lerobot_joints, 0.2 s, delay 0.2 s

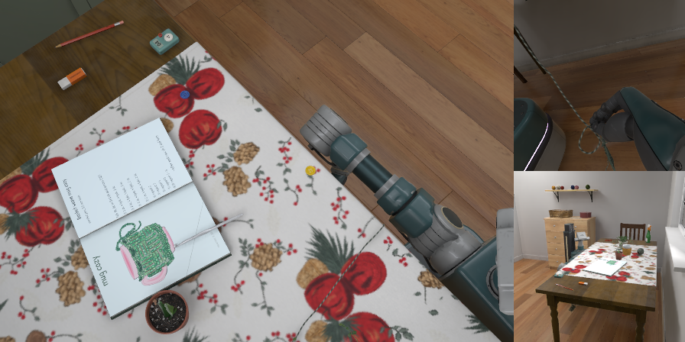R joints -46 105 -69 103 63 81 48, 106 -380 241, 12 76 -64, 99 -14 1, 0, tips 16 42 125, 23 49 125, 7 47 125, -11 43 56, -22 42 51. Torso joints 103. Camera 521 -145 1669, -19 -33 -92, -81 58 -4
{"j1.pos": -45.9, "j2.pos": 104.6, "j3.pos": -68.7, "j4.pos": 103.2, "j5.pos": 63.4, "j6.pos": 80.7, "j7.pos": 48.0, "grip.pos": 0, "thumb_x.pos": 16.2, "thumb_y.pos": 42.4, "thumb_z.pos": 124.6, "index_x.pos": 23.5, "index_y.pos": 49.1, "index_z.pos": 125.3, "middle_x.pos": 7.1, "middle_y.pos": 46.8, "middle_z.pos": 124.5, "ring_x.pos": -10.5, "ring_y.pos": 43.3, "ring_z.pos": 55.6, "little_x.pos": -22.2, "little_y.pos": 42.0, "little_z.pos": 50.6, "t1.pos": 103.3}

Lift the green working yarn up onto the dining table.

{"j1.pos": -46.4, "j2.pos": 103.8, "j3.pos": -67.7, "j4.pos": 102.6, "j5.pos": 63.3, "j6.pos": 80.2, "j7.pos": 48.1, "grip.pos": 0, "thumb_x.pos": 16.8, "thumb_y.pos": 57.2, "thumb_z.pos": 118.6, "index_x.pos": 21.2, "index_y.pos": 41.6, "index_z.pos": 122.2, "middle_x.pos": 5.7, "middle_y.pos": 40.9, "middle_z.pos": 121.2, "ring_x.pos": -10.8, "ring_y.pos": 43.6, "ring_z.pos": 55.4, "little_x.pos": -21.6, "little_y.pos": 41.3, "little_z.pos": 51.1, "t1.pos": 119.6}
